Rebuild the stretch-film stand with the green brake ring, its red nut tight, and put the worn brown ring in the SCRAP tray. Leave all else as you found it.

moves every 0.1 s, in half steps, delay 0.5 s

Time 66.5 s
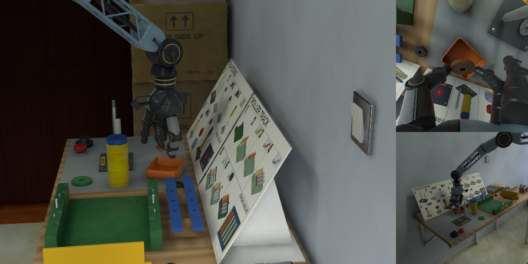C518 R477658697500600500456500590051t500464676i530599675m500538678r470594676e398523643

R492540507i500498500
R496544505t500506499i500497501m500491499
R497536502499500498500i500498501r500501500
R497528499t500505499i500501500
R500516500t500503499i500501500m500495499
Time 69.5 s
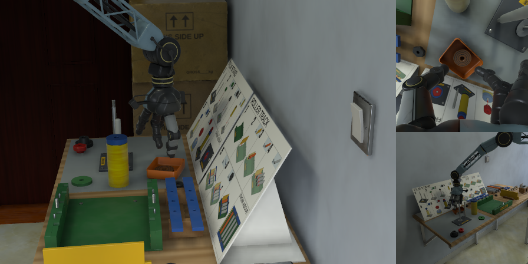C518 R476657698500600500455501589060t500458676i530624657m500540678r470625657e397522644

Rt500488497
Rt500493497
Rt500496499m500501500
R499488498t500502499m500496500
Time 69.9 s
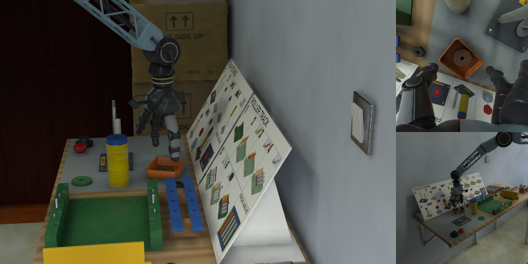C518 R476657698500600500455501589128t500425680i530624657m500576682r470625657e397522644

R499464498500502500500t500506500m500492500
R495436496500504500500t500510500m500490500
R489410490500506500500t500510499m500490500
R480400479501506502500t500509499m500490500e479392496
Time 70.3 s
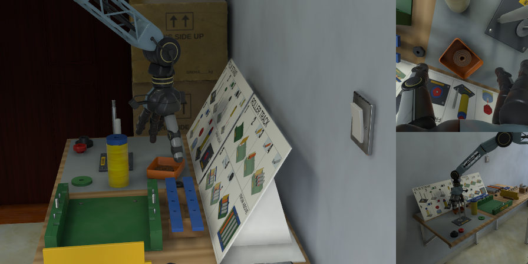C518 R476657698500600500455501589152t500408676i530624657m500591678r470625657e397522644

R469406467499508503500t500508499m500490500e476390491
R453432453498508501500t500507500m500490500e475392485
R438462439498508501500t500507500m500489500e474402483
R422488433498508501500t500507500m500489500e472414484
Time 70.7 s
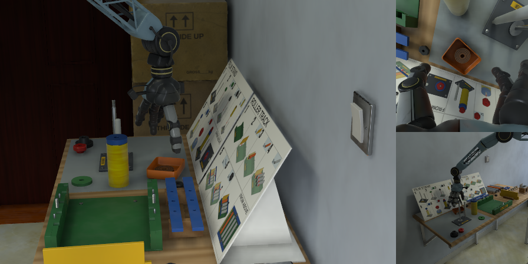C518 R475648697501600500457500590142t500416677i530624657m500581678r470625657e397515644

R412504436499506503500t500507500m500489500e472430489
R405510450499506503500t500508500m500495500e470442497
R396514467498506501500t500508500m500495500
R391516486498506501500t500509500
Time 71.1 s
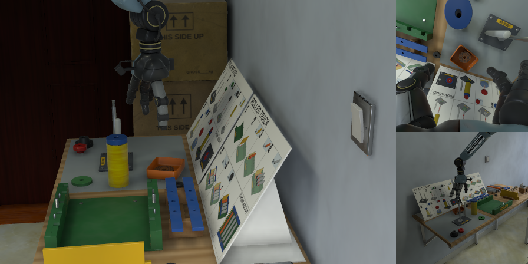C518 R467631690501600500461500592119t500425676i530624657m500568678r470625657e392491642

R392520500498506501500t500509500m500497500
R403536510498506501500t500501500i500499501m500495500r500499501
R419562509498508501500t500497500i500501500m500499500r500501500
R440584508499508503500t500500499
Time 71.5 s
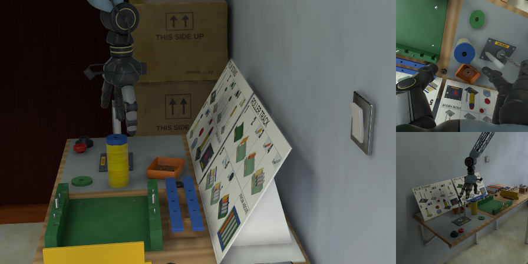C518 R448632678501600501466500594101t500433676i530624657m500557678r470625657e386474639

R461598505501506502500t500505500e508570537
R477596500500506500500t500504500i500498501m500496500r500499501e512574532
R487582501t500501500i500500499m500501500e517566520
R494560501502502499500m500501500e516550511
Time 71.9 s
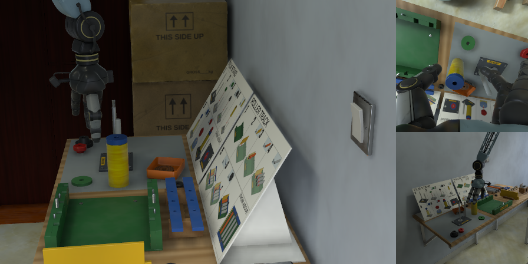C518 R426638678501600500471500596090t500440676i530624657m500553678r470624657e377468644

R499540498502502499500t500502500i500503497r500501499
R500522500i500503497
R500510500i500503497
R499504498i500503497
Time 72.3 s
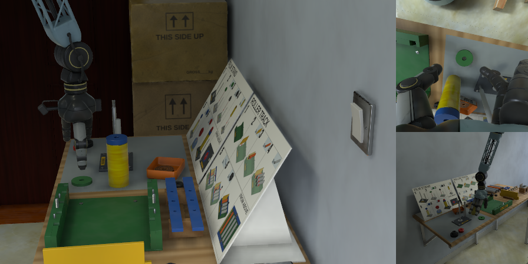C518 R418658679500600499476501597087t500442676i530622659m500552678r470624658e378482652

Ri500506494
hold
hold
R500504500501502502500t500503500m500497500
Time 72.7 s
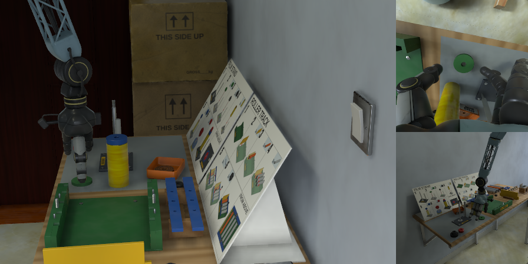C518 R418666679500600500477500597087t500443676i530619662m500554678r470624658e380490654

R500508500t500506500m500493500
R500510500t500509497m500490495
R499510503t500511492m500489490
R499510503t500512487m500494492
R501510502t500505493m500496493
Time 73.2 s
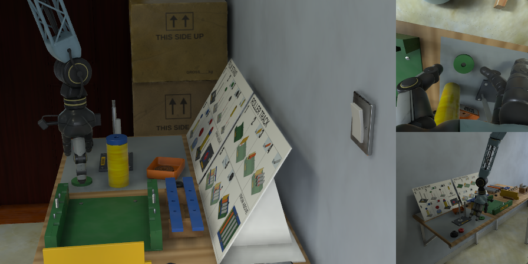C518 R418666679500600500477500597087t500443676i530619662m500554678r470624658e381490654

R500510500t500504493m500496494
R498510501m500497495
R498510501
R498510501t500500502m500499500r500501499
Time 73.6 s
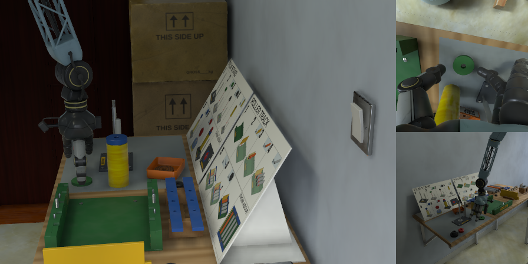C518 R418669679500600500478500597067t500452673i530619662m500543673r470623658e382492653

R500510500i500503497m500495498r500499501
R500510500t500500499i500506495m500500499r500501499
R500512500m500502500r500502498
R501516502t500501496m500501498
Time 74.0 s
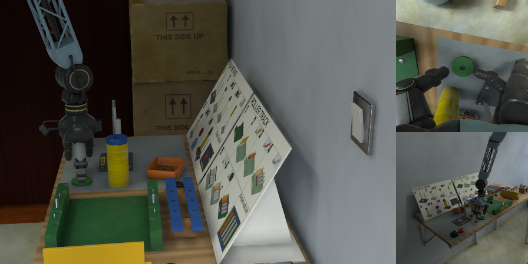C518 R418671680500600500478500597053t500461663i530619662m500537664r470623658e382494654

R500514500t500504496m500496497
R500510500t500504497
Rt500502499m500501500
Rt500500501i500499500m500498500r500502498
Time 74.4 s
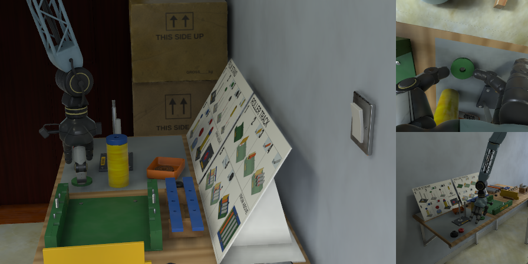C518 R417673680500600500478500597050t500461663i530619662m500534663r470623659e383496654

R499498498t500502501i500497503m500495499r500499501
R499496498i500494505r500497503
R499496498t500503499i500492506m500495498r500496503
R500494500t500504497i500493506m500495498r500496503
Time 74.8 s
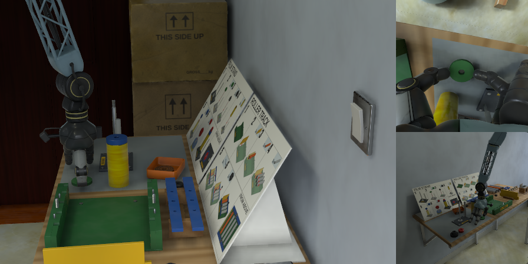C518 R418676680500600500478500597048t500463659i530625657m500534660r470622659e383499655

R500492500i500492506m500494498r500496503
R500490500t500505497i500492505r500493505
R500486500i500495503m500492498r500492506
R500484500i500493504m500491497r500492505
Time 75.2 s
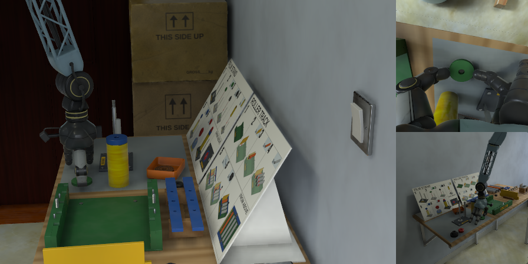C518 R418676680500600500478500597047t500463660i530622660m500533660r470621661e383499655

Rt500505498i500492505r500493505
Ri500492505r500494504
Ri500493504r500495503
R500498500i500495502r500499501
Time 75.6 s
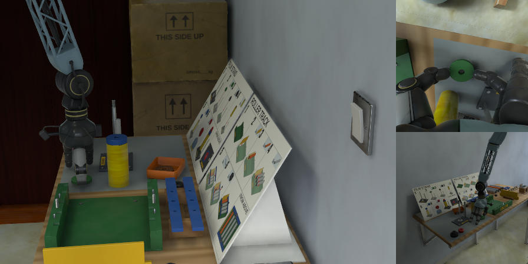C518 R417674680500600500478500597047t500463659i530611668m500533660r470615665e383497654

Rr500499500
Ri500497501
R500488500i500497501r500501499
R500470500r500497501
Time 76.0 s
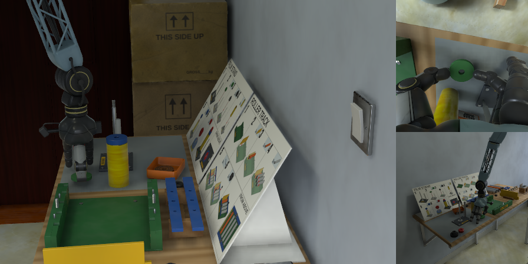C518 R417672680500600500478500597047t500463658i530603673m500533661r470606671e382496654

R500450512499504498500
R499438529497508499500
R500428551498510501500r500495502
R505424562500514500500e451458520
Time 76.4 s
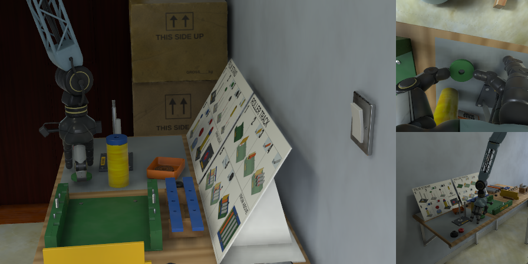C518 R418672680500600500478500597047t500463658i530597675m500533661r470603673e382495654

R507420566500516500500e448462522
R507418566500516500500e451466520
R513418564500516500500
R519418563500516500500
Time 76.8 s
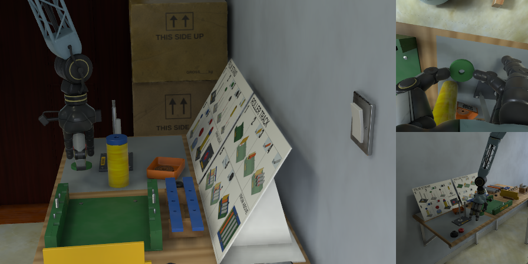C518 R418663683500600500480500598047t500463658i530595676m500533661r470600674e378488655

R525418560500516500500
R532418558500516500500
R540422551500516500500
R548426545500516500500e493500504
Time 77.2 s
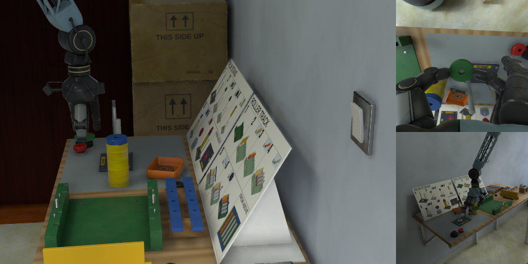C518 R419646697500600500491500600047t500463658i530595676m500533661r470596676e368479659

R548442541500516500500e500512507
R542464535500516500500e508522509
R533494527500514500500e512530509
R522522517501512502500e513538511
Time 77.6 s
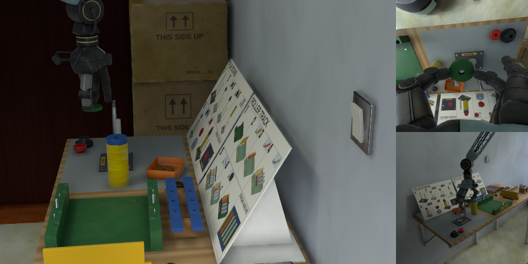C518 R424628710500600500504500600047t500463658i530595676m500533661r470596676e362474661

R512532509500510500500
R505526504502508499500
R500514500
R501506497
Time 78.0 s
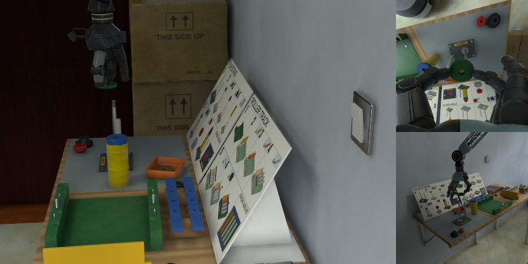C518 R434615719500600499516501599047t500463658i530595676m500533661r470596676e362476662

R500504500
hold
hold
hold
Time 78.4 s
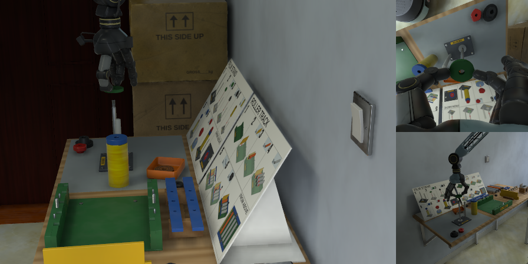C518 R437621722499600499524501597047t500463658i530595676m500533661r470596676e364483664

hold
hold
R497514499t500504499m500492497r500499501
R496530498t500503499m500493497
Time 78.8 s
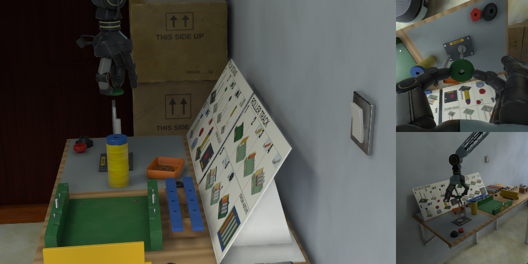C518 R437622722500600500524500597047t500463658i530595676m500533661r470596676e364484664

R497538499i500502499m500494497r500501500
R498534501t500503499i500504498m500495498r500504498
R499532498i500506497r500506497
R499532498t500502499i500507497m500496498r500507496
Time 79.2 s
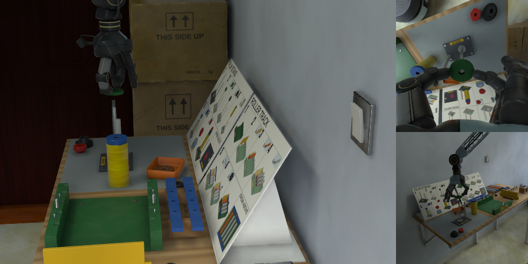C518 R437622722500600500524500597047t500463658i530595676m500533661r470596676e364484664

R499534498i500507497r500506496
R500532500501500497500i500506497r500505497
R499526498500500493500i500504498m500497500r500505497
R498520497497500488500i500503498r500504498
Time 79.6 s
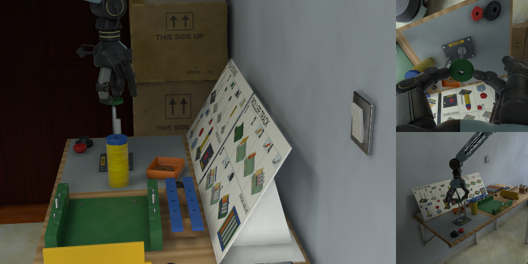C518 R437629722500600500524500597047t500463659i530596675m500533660r470597676e365489665

R496522498495500477500i500503498r500503498
R495526499493500469500m500496499r500502499
R493528500493500465500i500502499r500502499
R495530499492500463500
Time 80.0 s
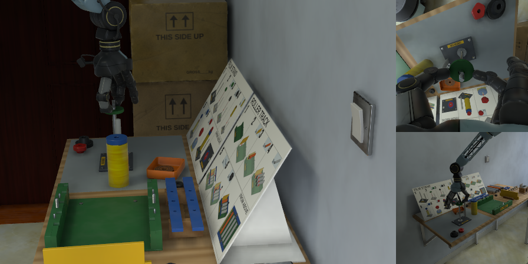C518 R437637722501600500524500597047t500463659i530605671m500533660r470605671e367493666

R495532499492500463500
R495530499493500465500e387568557
R495524499495500468500m500496498e397566546
R495520499496500474500
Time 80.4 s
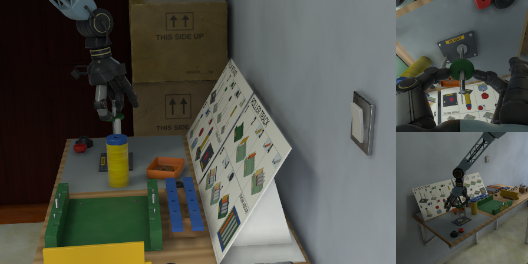C518 R437642722518598496524499597047t500464658i530609669m500533661r470609669e358495672

R496528498497500483500
R499542498497500490500i500501499
R499562498
R499576498m500496499
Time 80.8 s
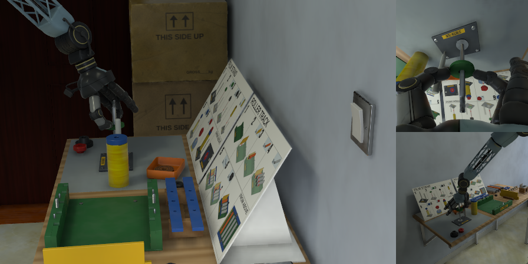C518 R436649721541591492525498597047t500464658i530610669m500534661r470610668e337505684

R499572498r500501499
R499556498
R499536498
R499522498
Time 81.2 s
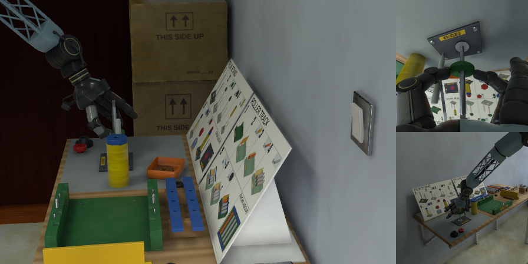C518 R436655721550586490525497597047t500464658i530610668m500534660r470610668e327517688

R499512498
R499506498m500497499
R499500498m500499500
R499496498t500500501m500501500
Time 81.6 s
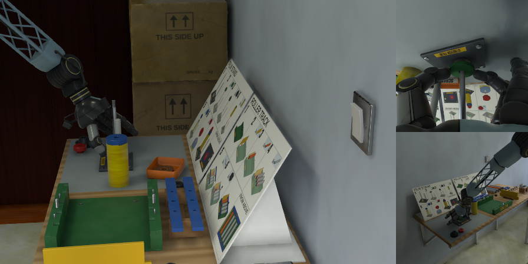C518 R436669721551586489525498597047t500464658i530611668m500534660r470610668e328530688

R499492498t500499500
R500492500t500498502m500501501
R500494500t500497504i500503498m500503504r500502498
Rt500495509i500508494m500506509r500508494
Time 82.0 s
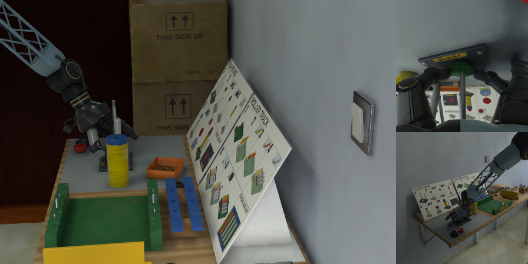C518 R436672721551586489524498597047t500464658i530611668m500534660r470611668e328533688

Rt500497505i500510492r500510493
Rt500498503i500509493m500502504r500510493
Rt500499501i500507495r500506495
R497496499r500503497
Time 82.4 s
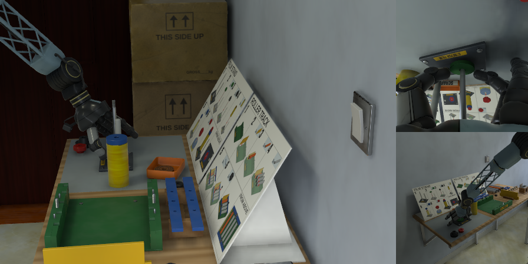C518 R436671721551586490524497597048t500463659i530611668m500535661r470611668e328531688

R488480503t500500499r500502498
R476462507501502502500t500499501i500500499m500500501
R469460519500510504500t500497503m500502503
R466470530502522511500i500501499e489490502
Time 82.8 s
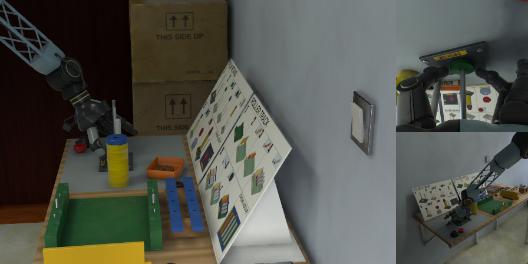C518 R436671721551586489525497597059t500459666i530620661m500541669r470621660e328531688

R462480546506538517500e511506498
R456484562509552523500t500500501
R452486568513558525500
R450490568515560526500
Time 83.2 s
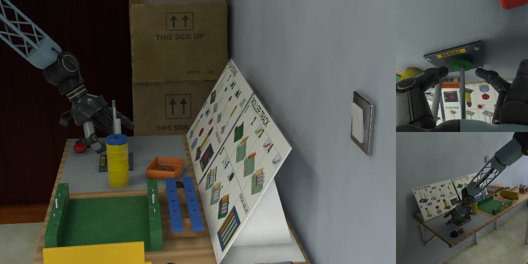C518 R433667722550586490525497597060t500458667i530624658m500541669r470624657e326527689

R450490568519562524500
R452494564522562522500
R455500557525560518500
R459506553525558515500
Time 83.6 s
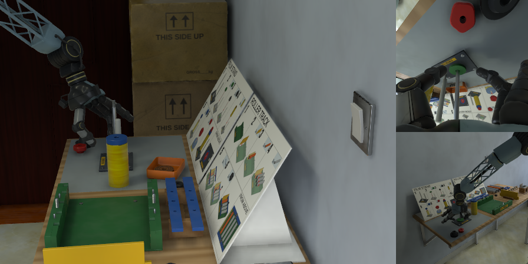C518 R423662733534592481554498584065t500454670i530625657m500543672r470624657e327527689

R468512540523550512500
R479516527520540509500
R489514513515526505500
R496512505508516502500e496500500
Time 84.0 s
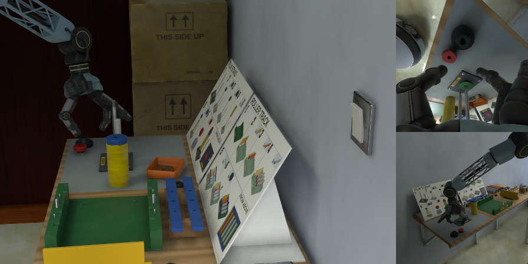C518 R412660747511598484586499551064t500455670i530625657m500543672r470624657e337531686

R498506501505508501500
R500506500503504501500
hold
hold
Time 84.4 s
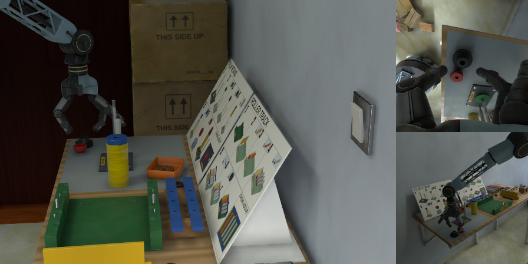C518 R406663755501600497598500519064t500455670i530625657m500543672r470624657e340532685

hold
R500514500
R501528502501500502500
R503536501
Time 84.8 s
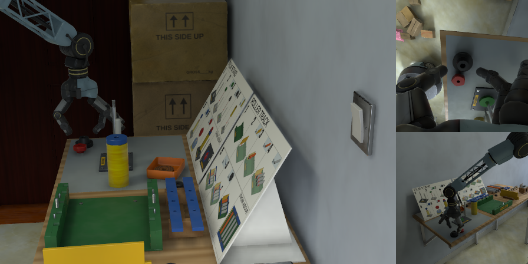C518 R406664756500600500599500514064t500455670i530625657m500543672r470624657e340532685

R503534501t500502497m500498498
R499526498t500503498i500499501m500496499r500499501
R499518498t500504498i500494505m500494499r500494505
R500514500t500502496i500500499m500498496r500501500
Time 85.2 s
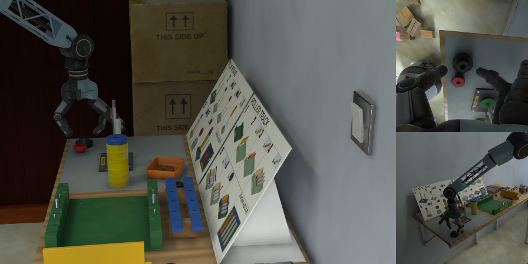C518 R406667756500600500599500514064t500455670i530625657m500543672r470624657e340533685

R500512500t500501500i500500499m500499499r500501499
R500510500t500502501i500496503m500497500r500496503
R500510500r500492506
Rt500503500i500494505m500495499r500492506
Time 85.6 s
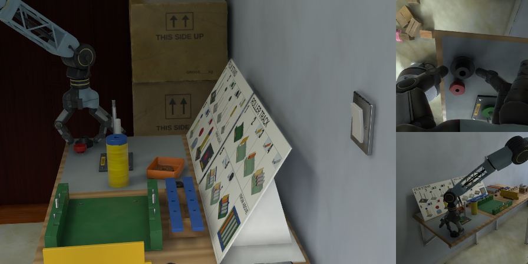C518 R406673756499600500599501514060t500457668i530624657m500540671r470624658e343540683

Ri500492506r500492506
Rt500503499i500492505m500497498r500492505
Ri500492505r500492505
Rt500503499i500493505r500492505
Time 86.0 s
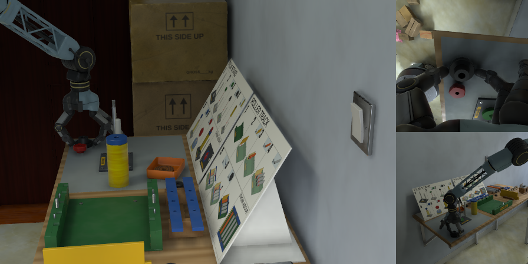C518 R406675756499600500599501514056t500459667i530620660m500538670r470620660e343542683

R502502499
R501496497i500494504r500494503
R499492498t500504499i500493504m500497498r500494504
R499492498
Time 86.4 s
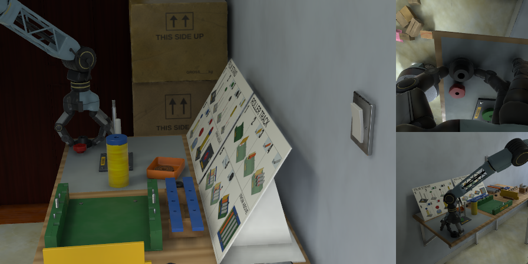C518 R406675756498600500599502514054t500459666i530611667m500536669r470610667e344543683

R500492500t500503499
R502488499
R500472500500498500500t500503499
R500454500500496500500
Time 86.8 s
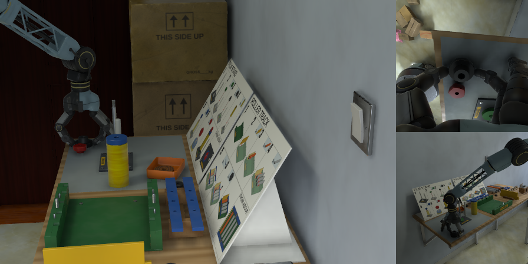C518 R406675756499600500599501514054t500459666i530605671m500537668r470604671e343542683

R499432498500488500500e483442510
R501416497500476500500
R506402494499464498500
R512396486497458499500
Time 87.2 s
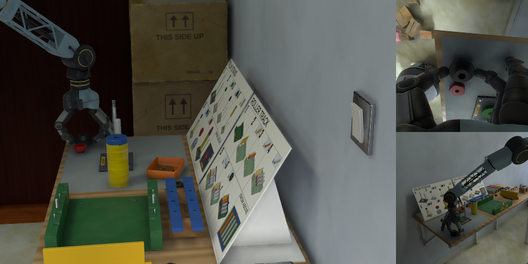C518 R406673756499600500599501514054t500460665i530601674m500537667r470600674e343540683

R521396476498452501500
R529402464498448501500
R541412452498446501500
R549424442498444501500e528430474
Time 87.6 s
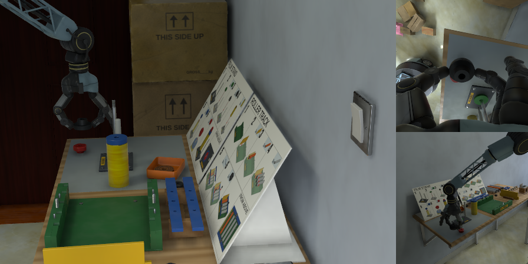C518 R406658756500600501596500527054t500460665i530600674m500537667r470600674e340527685

R560440433498446501500e534440468
R562454428497448499500e544446464
R567466425497452499500e553456461
R565478426498456501500e552468462
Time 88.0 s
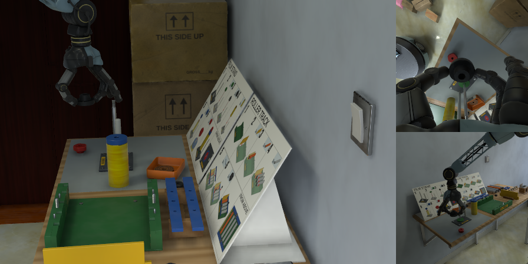C518 R411636750500600501580499560054t500460665i530600674m500537667r470600674e341506683

R555488436498466501500
R541494452498476501500
R525498468498484501500
R516498481497490499500
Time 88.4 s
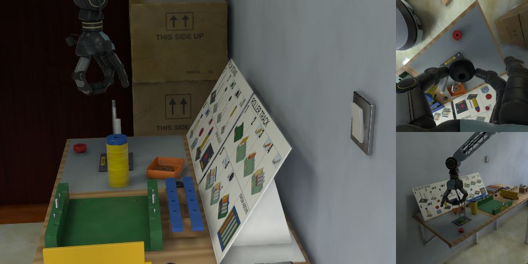C518 R424624736500600501550499587054t500460665i530600674m500537667r470600674e349491675

R510498489499496498500
R504500495
R502500496500500500500
hold
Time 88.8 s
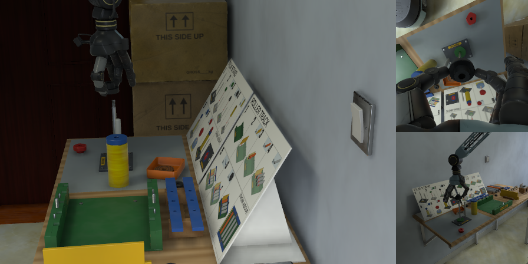C518 R435622724499600500528500596054t500460665i530600674m500537667r470600674e358486668

hold
hold
hold
R498514501502498499500
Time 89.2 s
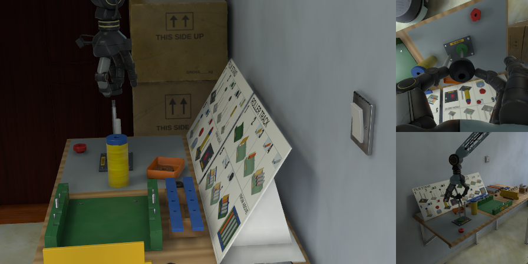C518 R437622722500600499525501597054t500460665i530600674m500537667r470600674e360485667

R498530501
R498538501t500502499i500501499r500501499
R501534502i500502499r500502499
R500530500m500497499r500503498
R499530498i500502499
